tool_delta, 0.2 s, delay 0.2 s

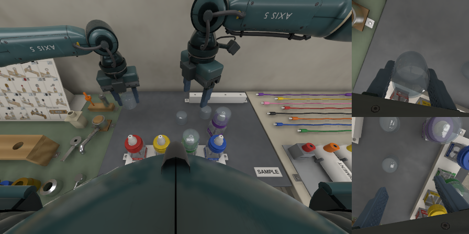R 60 268 298, -1 100 0, 54 0 -84, 75. L -174 326 333, 0 100 2, 97 0 25, 50. Base. Head 0 52. Camera 481, 0 79 62, 100 0 0

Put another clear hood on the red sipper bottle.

R585476546500500486500 L403494460500499512497 E499500
